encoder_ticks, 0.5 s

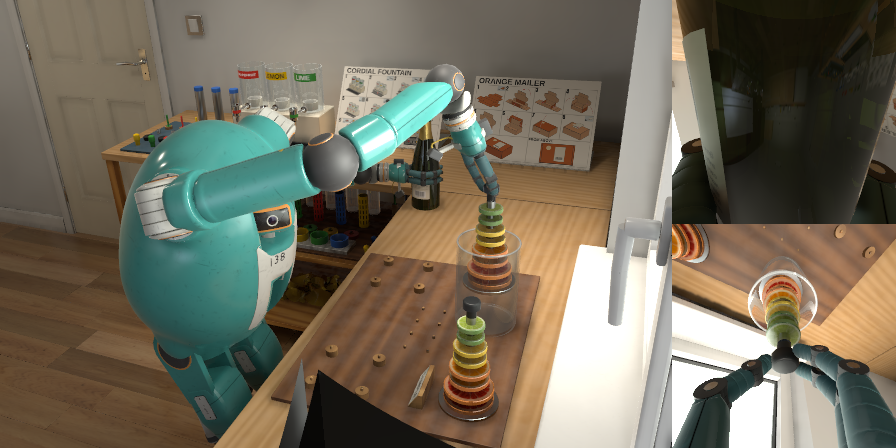R joints 119 24 -70 66 -92 83 130, 564 108 338, 36 19 -91, -48 88 0, 20, tips 0 -20 145, 12 17 146, -12 19 146. L joints -19 34 43 89 -41 27 -4, 325 700 111, 97 23 0, -23 97 1, 49, tips 0 38 145, 12 -29 145, -12 -28 145. Torso joints 467. Base. Camera 743 -1146 880, -34 83 -44, 93 35 -6
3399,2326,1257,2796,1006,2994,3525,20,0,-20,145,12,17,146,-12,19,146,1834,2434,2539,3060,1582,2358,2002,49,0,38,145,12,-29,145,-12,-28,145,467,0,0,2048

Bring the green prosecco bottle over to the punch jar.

3319,2331,1215,2881,945,2922,3585,6,0,6,133,12,-2,138,-12,-3,137,1833,2432,2540,3060,1582,2360,2000,33,0,13,139,12,-16,143,-12,-16,143,468,0,0,2048
